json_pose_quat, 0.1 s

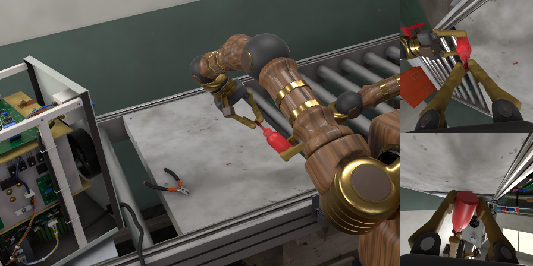R 532 101 92, 30 74 -60, -89 44 9, 38. L 574 172 191, -14 -56 -82, 13 81 -57, 9. Camera -462 639 876, 81 -24 -53, -35 -93 -11
{"right": {"position": [0.532, 0.101, 0.092], "rotation": [0.354, -0.456, 0.771, 0.270], "gripper": 0.038}, "left": {"position": [0.574, 0.172, 0.191], "rotation": [0.049, -0.082, -0.950, 0.297], "gripper": 0.009}}

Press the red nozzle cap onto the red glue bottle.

{"right": {"position": [0.532, 0.100, 0.092], "rotation": [0.355, -0.457, 0.770, 0.269], "gripper": 0.024}, "left": {"position": [0.575, 0.173, 0.192], "rotation": [0.050, -0.082, -0.950, 0.297], "gripper": 0.028}}
